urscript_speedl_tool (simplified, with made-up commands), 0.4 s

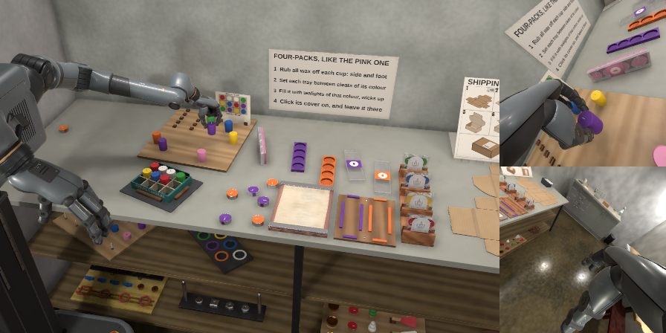R -323 566 635, 0 100 0, 98 0 -19, 96, tips 17 -13 122, 29 106 123, 6 107 125, -18 107 121. L -179 969 1650, 0 100 1, -84 1 -54, 16, tips 16 -24 124, 25 -69 125, 6 -44 66, -13 -41 58. Base. Camera 1883, -2 58 81, 100 3 0

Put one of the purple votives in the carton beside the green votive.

right: speedl(in_tool([0.000, 0.000, 0.000, 0.00, 0.00, 0.00]), a=5)
right: rq_move(0)
right: set_thumb([0.000, 0.000, 0.000])
right: set_index([0.000, 0.000, 0.000])
right: set_middle([0.000, 0.000, 0.000])
right: set_ring([0.000, 0.000, 0.000])
left: speedl(in_tool([0.132, 0.191, -0.042, 0.00, 0.00, 0.13]), a=5)
left: rq_move(254)
left: set_thumb([0.000, 0.000, 0.000])
left: set_index([0.000, 0.000, 0.000])
left: set_middle([0.000, -0.003, -0.004])
left: set_ring([0.000, -0.002, -0.004])
set_base([0.000, 0.000, 0.000])
